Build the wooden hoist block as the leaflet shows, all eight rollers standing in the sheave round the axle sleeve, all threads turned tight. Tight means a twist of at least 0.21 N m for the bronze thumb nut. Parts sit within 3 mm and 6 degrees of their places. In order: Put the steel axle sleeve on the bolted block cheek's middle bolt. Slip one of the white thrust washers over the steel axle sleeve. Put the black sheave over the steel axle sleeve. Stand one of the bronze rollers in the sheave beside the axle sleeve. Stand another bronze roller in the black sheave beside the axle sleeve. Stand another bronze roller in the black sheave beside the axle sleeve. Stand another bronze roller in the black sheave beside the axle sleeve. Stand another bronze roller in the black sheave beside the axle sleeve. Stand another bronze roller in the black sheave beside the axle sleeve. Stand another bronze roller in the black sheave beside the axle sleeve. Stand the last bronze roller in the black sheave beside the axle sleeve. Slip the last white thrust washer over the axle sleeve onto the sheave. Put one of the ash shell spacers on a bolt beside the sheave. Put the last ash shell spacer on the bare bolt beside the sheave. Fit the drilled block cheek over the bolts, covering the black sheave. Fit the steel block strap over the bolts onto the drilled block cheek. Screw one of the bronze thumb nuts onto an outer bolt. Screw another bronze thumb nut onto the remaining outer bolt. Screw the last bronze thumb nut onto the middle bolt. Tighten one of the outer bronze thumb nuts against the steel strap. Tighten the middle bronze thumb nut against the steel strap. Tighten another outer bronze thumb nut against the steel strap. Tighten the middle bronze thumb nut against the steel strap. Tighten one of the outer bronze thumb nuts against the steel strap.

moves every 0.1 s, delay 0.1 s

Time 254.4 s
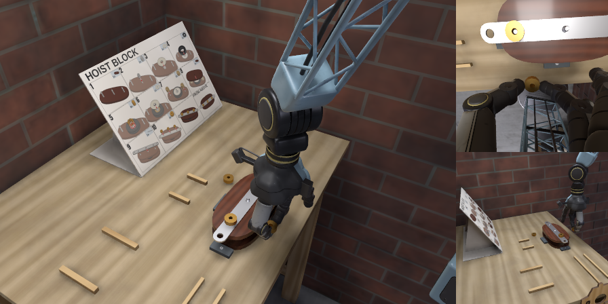C539 R527650381499600500556501583023t500476676i530600673m500522678r470602673e555480332

R503497518501482499500
R503497519501481500500
R503497520500481500500
R502497520500482500500e501499516
R501498519500482500500
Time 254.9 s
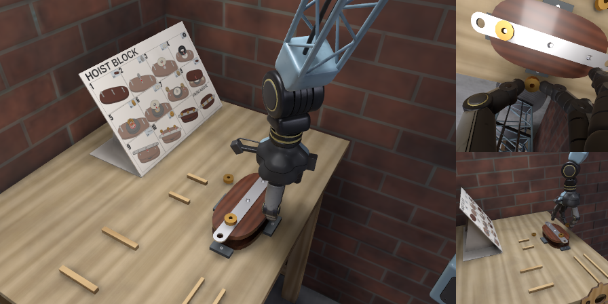C539 R528648392500600500523500597023t500476676i530600673m500522678r470600674e557478342

R501498518500482499500
R501498520500482500500
R500498519500482500500
R500498519500482500500
R499498519500481500500
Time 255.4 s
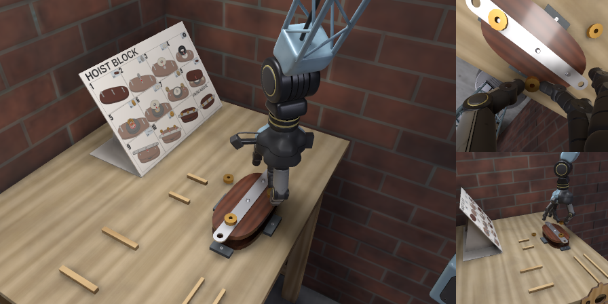C539 R528647402500600500488500599023t500476676i530600673m500522678r470600674e558478353

R498498520501482500500
R498499519500482500500
R497500519500482500500
R497501519500482500500
R497501518500483500500
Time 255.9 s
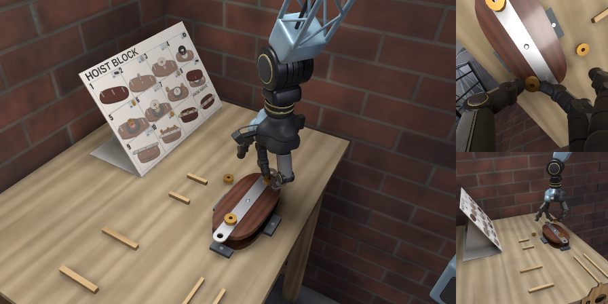C539 R527647413500600500454500589023t500476676i530600673m500522678r470600674e559479363

R496504514500487500500
R496507511501493500500
R498507507
R500503503500499501500
hold
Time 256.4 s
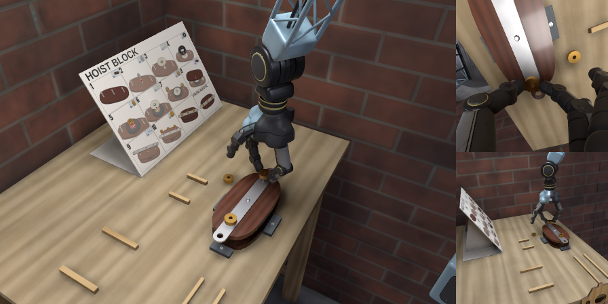C539 R525649419500600500440500580023t500476676i530600673m500522678r470600674e557481368

hold
hold
hold
hold
R500502499
